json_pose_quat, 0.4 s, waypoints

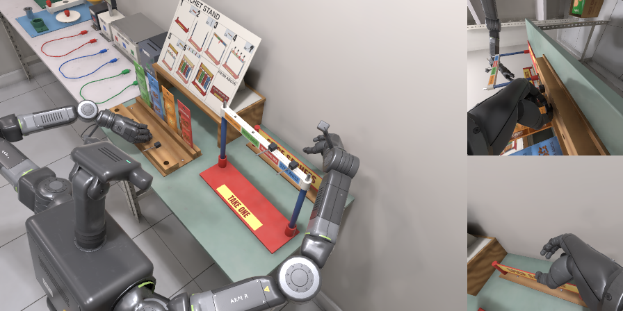R 744 -148 203, 5 71 -71, 100 -8 -1, 36, tips 15 21 124, 24 72 125, 7 72 125, -10 40 66, -22 39 59. L 472 367 48, 82 -6 -57, 8 100 0, 5, tips 15 -31 124, 16 -59 126, 6 -44 74, -10 -40 66, -22 -39 59. Base. Camera 13 -479 1003, 49 44 -75, 71 -70 5
{"right": {"position": [0.744, -0.148, 0.203], "rotation": [0.262, -0.679, -0.627, -0.279], "gripper": 0.036, "thumb": [0.015, 0.021, 0.124], "index": [0.024, 0.072, 0.125], "middle": [0.007, 0.072, 0.125], "ring": [-0.010, 0.040, 0.066], "little": [-0.022, 0.039, 0.059]}, "left": {"position": [0.472, 0.367, 0.048], "rotation": [0.462, 0.036, 0.886, -0.016], "gripper": 0.005, "thumb": [0.015, -0.031, 0.124], "index": [0.016, -0.059, 0.126], "middle": [0.006, -0.044, 0.074], "ring": [-0.010, -0.040, 0.066], "little": [-0.022, -0.039, 0.059]}, "base": [0.000, 0.000, 0.000]}

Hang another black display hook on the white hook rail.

{"right": {"index": [0.024, 0.071, 0.125]}, "left": {"position": [0.472, 0.367, 0.058], "gripper": 0.000, "thumb": [0.016, -0.040, 0.122], "index": [0.017, -0.050, 0.123], "middle": [0.006, -0.044, 0.069], "ring": [-0.010, -0.040, 0.061], "little": [-0.020, -0.039, 0.055]}}
